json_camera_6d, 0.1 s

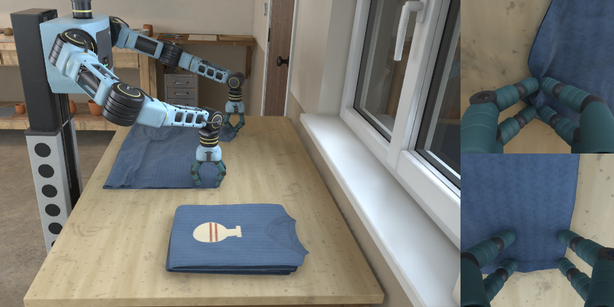R -74 91 1377, -4 91 42, 100 2 5, 47, tips 19 -32 131, 19 32 131, -19 31 131, -19 -31 131. L 17 -111 1833, -4 91 41, -100 -2 -5, 0, tips 19 10 129, 19 -6 128, -19 -8 129, -19 9 129. Base. Camera 1450, 3 -91 -41
{"right": {"position": [-0.074, 0.091, 1.377], "rotation": [-0.034, -0.416, 0.909, 0.999, 0.022, 0.047], "gripper": 0.047, "thumb": [0.019, -0.032, 0.131], "index": [0.019, 0.032, 0.131], "middle": [-0.019, 0.031, 0.131], "ring": [-0.019, -0.031, 0.131]}, "left": {"position": [0.017, -0.111, 1.833], "rotation": [0.038, 0.416, -0.909, -0.999, -0.017, -0.050], "gripper": 0.000, "thumb": [0.019, 0.010, 0.129], "index": [0.019, -0.006, 0.128], "middle": [-0.019, -0.008, 0.129], "ring": [-0.019, 0.009, 0.129]}, "base": [0.000, 0.000, 0.000]}

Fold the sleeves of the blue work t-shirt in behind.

{"right": {"position": [-0.074, 0.093, 1.378], "rotation": [-0.035, -0.416, 0.909, 0.999, 0.021, 0.048], "gripper": 0.049, "thumb": [0.019, -0.033, 0.131], "index": [0.019, 0.033, 0.131], "middle": [-0.019, 0.031, 0.131], "ring": [-0.019, -0.033, 0.132]}, "left": {"position": [0.017, -0.109, 1.834], "rotation": [0.038, 0.417, -0.908, -0.999, -0.017, -0.050], "gripper": 0.000, "thumb": [0.019, -0.013, 0.115], "index": [0.019, 0.026, 0.104], "middle": [-0.019, 0.025, 0.104], "ring": [-0.019, -0.024, 0.105]}, "base": [0.000, 0.000, 0.000]}
